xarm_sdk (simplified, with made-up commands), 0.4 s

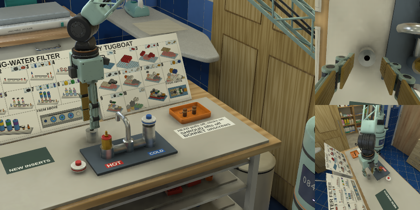R 658 -584 105, -1 2 -100, 1 100 2, 62. Camera 1171 809 886, -44 -78 -44, -87 49 1
arm.set_servo_cartesian([658.4, -583.6, 105.3, 179.1, -0.5, 179.2])
arm.set_gripper_position(298)

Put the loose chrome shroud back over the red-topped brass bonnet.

arm.set_servo_cartesian([658.2, -584.7, 92.4, 180.0, -0.1, 179.2])
